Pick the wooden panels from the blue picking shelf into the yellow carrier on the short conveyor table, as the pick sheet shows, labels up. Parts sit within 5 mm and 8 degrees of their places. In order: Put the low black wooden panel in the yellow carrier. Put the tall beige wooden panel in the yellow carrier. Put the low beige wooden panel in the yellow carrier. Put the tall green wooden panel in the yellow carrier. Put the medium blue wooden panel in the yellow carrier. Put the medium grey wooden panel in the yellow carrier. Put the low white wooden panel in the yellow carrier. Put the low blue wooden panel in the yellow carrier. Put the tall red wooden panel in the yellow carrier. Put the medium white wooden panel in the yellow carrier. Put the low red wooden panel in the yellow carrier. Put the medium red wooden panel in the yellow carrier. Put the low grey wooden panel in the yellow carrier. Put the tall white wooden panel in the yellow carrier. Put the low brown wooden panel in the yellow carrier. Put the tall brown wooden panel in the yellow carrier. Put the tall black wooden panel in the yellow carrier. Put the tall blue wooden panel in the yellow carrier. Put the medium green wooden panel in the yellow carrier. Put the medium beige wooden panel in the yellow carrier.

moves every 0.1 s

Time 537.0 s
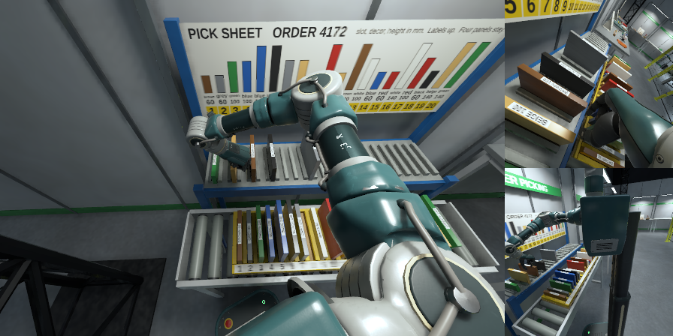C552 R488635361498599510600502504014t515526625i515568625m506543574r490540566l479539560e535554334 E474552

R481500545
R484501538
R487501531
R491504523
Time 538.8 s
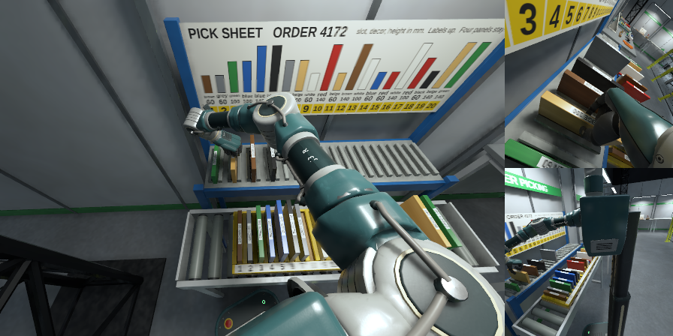C552 R480644382498599511600502504009t515530625i515565625m506543574r490540566l479539560e517564330 E474552

Rt500506500i500495500
Rt500505500i500495500
Rt500503500i500499500
Rt501515495i502485495m500500499r500500499l500500499
Rt503529487i505472487m500500497r500500497l500500497
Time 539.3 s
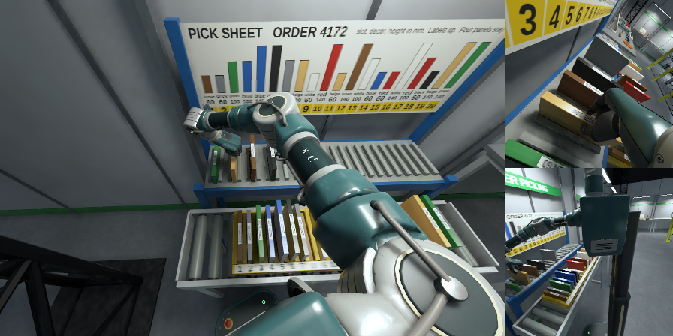C552 R480644382498599511600502504004t515534625i515563626m506544574r490540566l479539559e517564330 E474552

Rt506539479i508462479l501500497
Rm500500497r500500497
R499492497i507462479m500500497r500500497l501501497
R499480495t505537480m500500497
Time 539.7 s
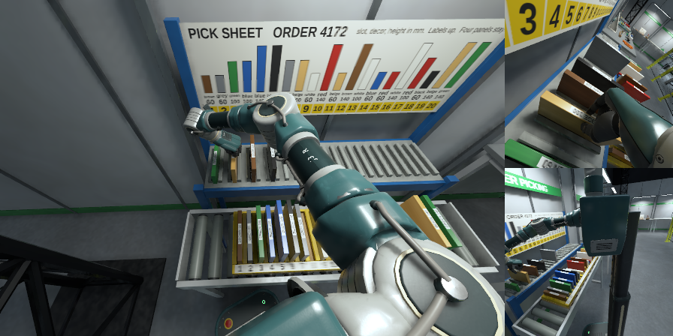C552 R480644381498599510600502504002t515536624i516562625m506544570r490540562l479539556e517564330 E474552

R500472485m500500497r500500497
R501473470500500500500m500500497r500500497l500500498
R502481454499500499500
R502490445498500499500m500500497r500501497l500500498
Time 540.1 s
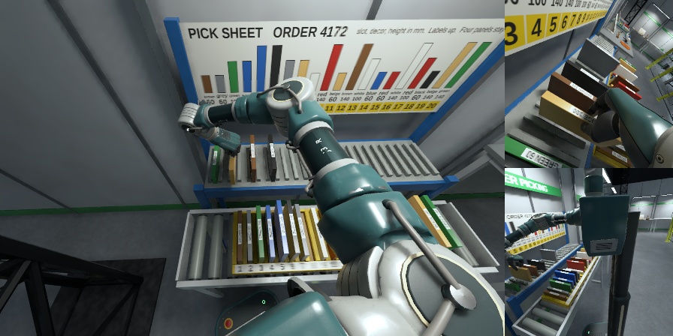C552 R481634371498599511600502504002t515536624i515562625m506544567r490540559l479540553e525556332 E474552

R502496441497500499500
R501498441m500500497l500501499e509494502
R501498441498500499500e502488501
R501498441498500499500m500501498r499501499l500501499
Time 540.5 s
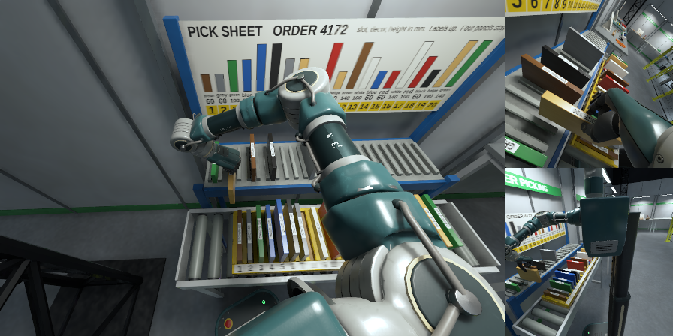C552 R482632348498600508600501505002t515536624i515562625m506544563r490541557l479541552e529552333 E474552

R502497440497501499500
R505499440497501499500
R515498449497500500500r500502499l500501500
R532498464497500500500
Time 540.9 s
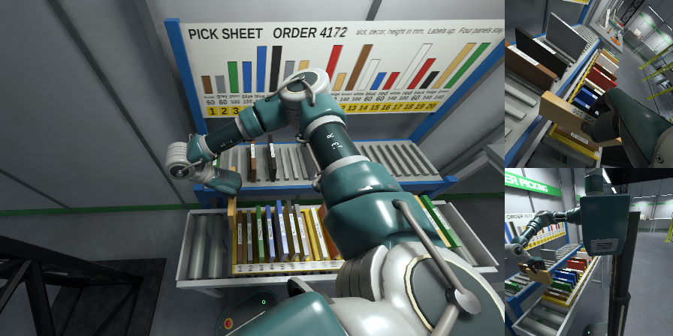C552 R485633326499600505600501504002t515536624i515562625m506545562r490542556l478541551e531553333 E474552

R547498480497500499500
R555498493497501499500
R557498500497501500500e547473495
R557499503497500500500e549477491
